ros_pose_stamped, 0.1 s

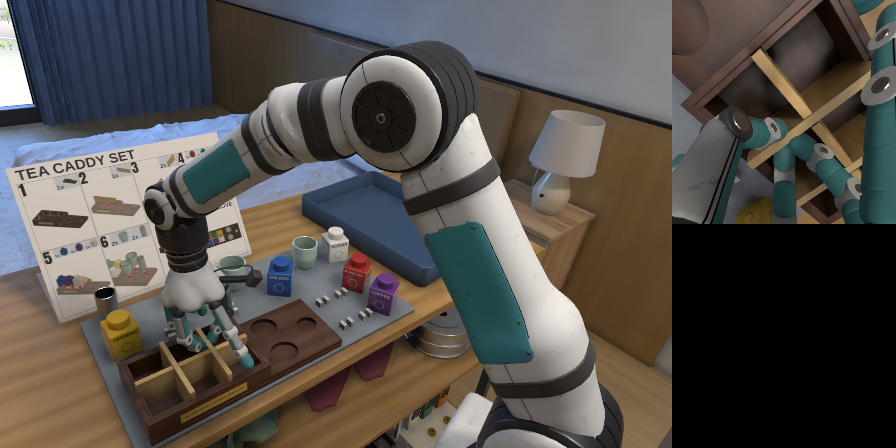R 568 26 70, -16 1 -99, 30 95 -4, 4, tips 0 -9 144, 98 -32 141, 6 8 144, -6 9 144, -89 -29 145. Camera 89 378 651, 48 -72 -51, -80 -59 8
pose: {position: {x: 0.5681, y: 0.0259, z: 0.0699}, orientation: {x: -0.152, y: -0.985, z: 0.010, w: 0.081}}
gripper: {position: 0.0041}
thumb: {thumb_x: 0.0000, thumb_y: -0.0092, thumb_z: 0.1436}
index: {index_x: 0.0979, index_y: -0.0316, index_z: 0.1414}
middle: {middle_x: 0.0061, middle_y: 0.0083, middle_z: 0.1435}
ring: {ring_x: -0.0059, ring_y: 0.0089, ring_z: 0.1437}
little: {little_x: -0.0893, little_y: -0.0289, little_z: 0.1450}

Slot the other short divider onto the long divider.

pose: {position: {x: 0.5678, y: 0.0250, z: 0.0700}, orientation: {x: -0.152, y: -0.985, z: 0.010, w: 0.081}}
gripper: {position: 0.0045}
thumb: {thumb_x: 0.0000, thumb_y: 0.0089, thumb_z: 0.1306}
index: {index_x: 0.0989, index_y: -0.0326, index_z: 0.1404}
middle: {middle_x: -0.0039, middle_y: -0.0077, middle_z: 0.1305}
ring: {ring_x: 0.0031, ring_y: -0.0081, ring_z: 0.1307}
little: {little_x: -0.0889, little_y: -0.0288, little_z: 0.1452}
